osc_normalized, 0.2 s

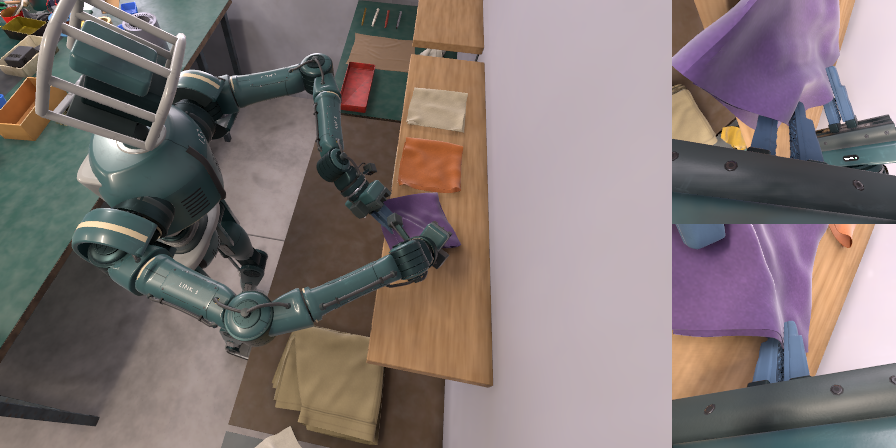R 691 -36 1174, 39 63 -67, 39 54 75, 3. L 589 -11 1172, 77 -34 -53, 49 -22 85, 13. Base. Camera 526 -489 1929, -9 52 -85, 99 17 0

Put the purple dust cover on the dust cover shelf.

[0.009, -0.004, -0.004, 0.000, 0.000, 0.000, 0.92, 0.000, 0.000, 0.000, 0.000, 0.000, 0.000, 0.76, 0.000, 0.000, 0.000]
